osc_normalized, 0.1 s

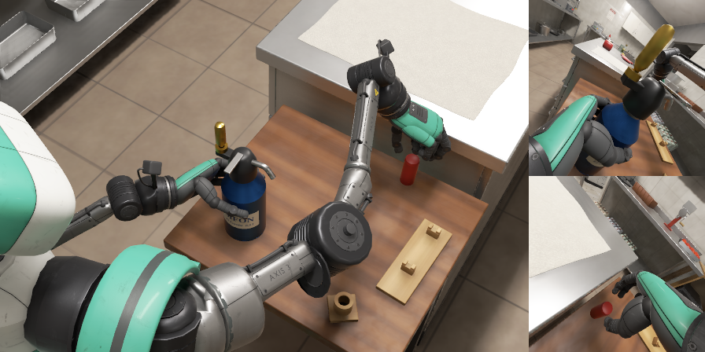R 648 -455 98, 0 -1 -100, 14 -99 1, 45, tips 16 17 124, 24 77 126, 7 77 125, -9 40 65, -21 40 59. L 448 -191 101, -1 -95 -31, -100 1 0, 68, tips 16 -7 124, 21 -88 125, 4 -90 125, -12 -91 121, -27 -90 109. Camera -235 -449 1135, 57 19 -80, 31 -95 0

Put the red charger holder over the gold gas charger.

[0.002, 0.002, -0.046, 0.000, 0.000, 0.000, 0.31, -0.003, -0.006, 0.000, 0.000, 0.000, 0.000, 0.000, 0.000, 0.000, 0.000, 0.000, 0.000, 0.000, 0.000, 0.000, 0.000, 0.000, 0.000, 0.000, 0.000, 0.000, -0.10, 0.000, 0.000, 0.000, 0.000, 0.000, 0.000, 0.000, 0.000, 0.000, 0.000, 0.000, 0.000, 0.000, 0.000, 0.000]
